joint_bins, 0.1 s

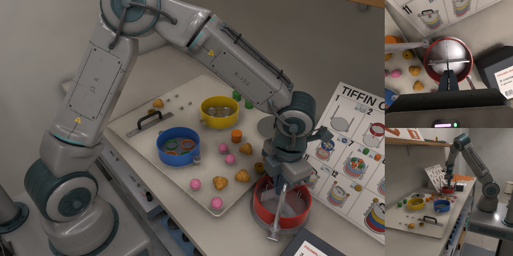R joints -6 33 -49 108 32 53 -43, 467 -245 100, 0 0 -100, -27 -96 0, 2. Torso joints 515. Base. Camera 55 -482 668, 45 62 -64, 79 -62 -5

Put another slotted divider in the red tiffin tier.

131 129 130 129 131 126 126 0 128 128 128 128
